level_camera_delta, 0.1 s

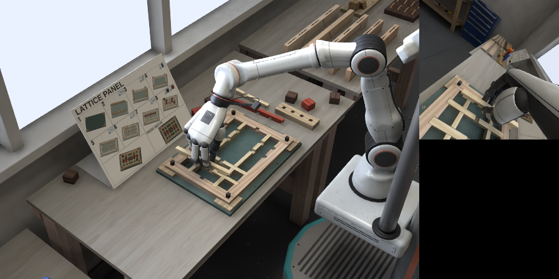R -8 1235 1271, -2 100 -1, -62 -2 -79, 9, tips 21 51 177, 34 80 178, 9 82 178, -14 61 80, -31 59 72. Base. Camera 1318, 0 67 74, 100 0 0

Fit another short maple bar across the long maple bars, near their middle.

R537501538500500498491t502514496i498493497m499494498r500500500l501500500 B500500500
